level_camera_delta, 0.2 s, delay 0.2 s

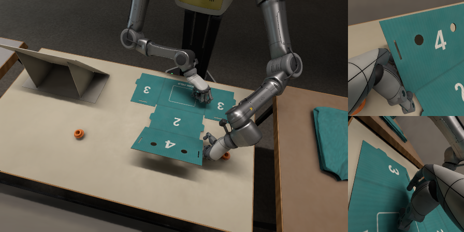R 165 782 492, 7 94 -34, 70 -29 -65, 29, tips 15 19 122, 17 82 123, 7 47 81, -11 44 72. L 144 764 253, -36 77 53, 44 -35 82, 28, tips 15 -20 122, 16 -82 124, 7 -47 80, -11 -43 71. Base. Camera 797, 3 89 46, 100 -3 0

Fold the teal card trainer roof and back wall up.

R499514498499500498506t498494503i499500500m500500500r500500500 L501501531511478499501t500501500i500500499m500500500r500500500 B500500500
